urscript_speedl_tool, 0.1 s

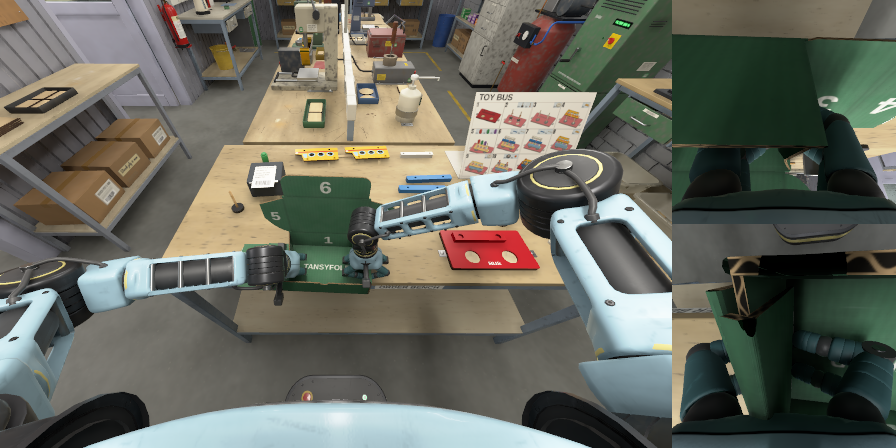R 89 599 292, 13 99 0, -99 13 5, 8, tips 19 -10 109, 19 14 105, -19 15 105, -19 -10 108. L -127 565 305, 1 87 49, -100 0 2, 0, tips 19 6 129, 19 -8 125, -19 -7 125, -19 7 125. Base. Head 0 52. Camera 1442, 0 78 62, 100 0 0

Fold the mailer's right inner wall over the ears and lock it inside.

speedl(in_tool([-0.008, -0.007, -0.051, -0.05, 0.02, 0.00]), a=5) # right
rq_move(239) # right
set_thumb([0.000, 0.000, 0.000]) # right
set_index([0.000, 0.000, 0.000]) # right
set_middle([0.000, 0.000, 0.000]) # right
set_ring([0.000, 0.000, 0.000]) # right
speedl(in_tool([-0.002, 0.000, 0.004, 0.00, 0.00, 0.00]), a=5) # left
rq_move(255) # left
set_thumb([0.000, 0.000, 0.000]) # left
set_index([0.000, 0.000, 0.000]) # left
set_middle([0.000, 0.000, 0.000]) # left
set_ring([0.000, 0.000, 0.000]) # left
set_base([0.000, 0.000, 0.00])
set_head([0.00, 0.00])
